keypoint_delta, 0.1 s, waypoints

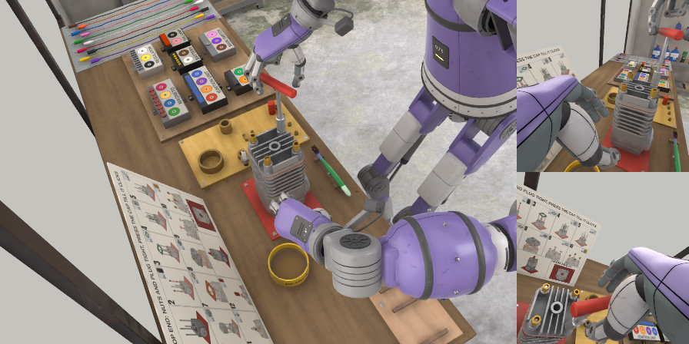R -24 555 620, -3 100 0, -99 -4 -10, 56, tips 15 12 124, 24 82 125, 6 82 125, -10 40 66. L 14 676 406, 15 78 60, 91 13 -40, 49, tips 15 -15 124, 24 -78 126, 6 -79 125, -10 -41 66. Base. Camera 891, -9 80 59, 99 11 0

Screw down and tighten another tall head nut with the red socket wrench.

R500500500500500500499500502t500500500i500500500m500500500r500500500 L500499500496500503504501499t500501500m500500500r500500499 B500500500
